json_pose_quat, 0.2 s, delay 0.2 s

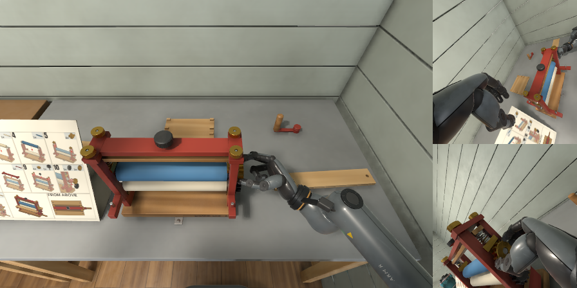R 409 -70 161, 1 100 0, 99 -1 17, 34, tips 16 21 123, 26 71 125, 6 72 124, -14 43 56. L 376 348 449, 1 0 -100, -82 57 -1, 37, tips 17 -20 124, 26 -74 125, 6 -74 125, -13 -40 67. Base. Head 0 50. Camera 127 -3 611, 64 0 -77, 0 -100 0
{"right": {"position": [0.409, -0.070, 0.161], "rotation": [0.453, -0.459, -0.538, -0.543], "gripper": 0.034, "thumb": [0.016, 0.021, 0.123], "index": [0.026, 0.071, 0.125], "middle": [0.006, 0.072, 0.124], "ring": [-0.014, 0.043, 0.056]}, "left": {"position": [0.376, 0.348, 0.449], "rotation": [0.005, -0.462, 0.887, -0.004], "gripper": 0.037, "thumb": [0.017, -0.020, 0.124], "index": [0.026, -0.074, 0.125], "middle": [0.006, -0.074, 0.125], "ring": [-0.013, -0.040, 0.067]}, "base": [0.000, 0.000, 0.000], "head": [-0.002, 0.881]}

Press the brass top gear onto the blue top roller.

{"right": {"position": [0.408, -0.068, 0.162], "rotation": [0.454, -0.458, -0.538, -0.543], "gripper": 0.019, "thumb": [0.022, 0.060, 0.108], "index": [0.024, 0.050, 0.118], "middle": [0.006, 0.051, 0.116], "ring": [-0.013, 0.043, 0.056]}, "left": {"position": [0.375, 0.351, 0.448], "rotation": [0.004, -0.462, 0.887, -0.005], "middle": [0.006, -0.074, 0.124]}, "base": [0.000, 0.000, 0.001]}
